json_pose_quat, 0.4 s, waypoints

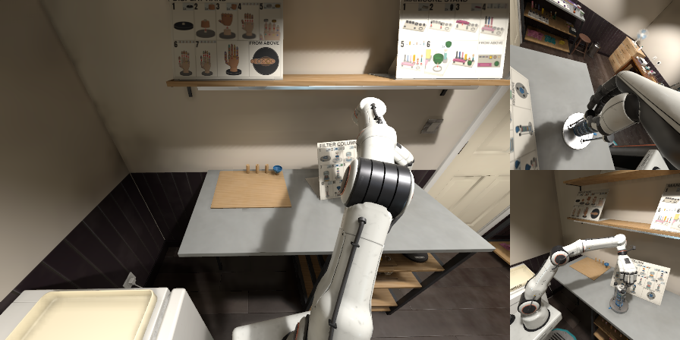R 493 -481 1116, 0 -2 -100, -70 -71 1, 14, tips 20 48 176, 34 83 178, 9 83 177, -14 57 94, -30 56 84. Base. Camera 28 140 1553, 81 -14 -57, -17 -99 0
{"arm": {"position": [0.493, -0.481, 1.116], "rotation": [0.010, 0.925, -0.379, 0.005], "gripper": 0.014, "thumb": [0.020, 0.048, 0.176], "index": [0.034, 0.083, 0.178], "middle": [0.009, 0.083, 0.177], "ring": [-0.014, 0.057, 0.094], "little": [-0.030, 0.056, 0.084]}, "base": [0.000, 0.000, 0.000]}

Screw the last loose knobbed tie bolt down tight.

{"arm": {"position": [0.495, -0.482, 1.120], "rotation": [0.007, 0.857, -0.515, -0.003], "gripper": 0.008, "thumb": [0.022, 0.052, 0.176], "index": [0.033, 0.081, 0.177], "middle": [0.009, 0.079, 0.176], "little": [-0.031, 0.056, 0.084]}}
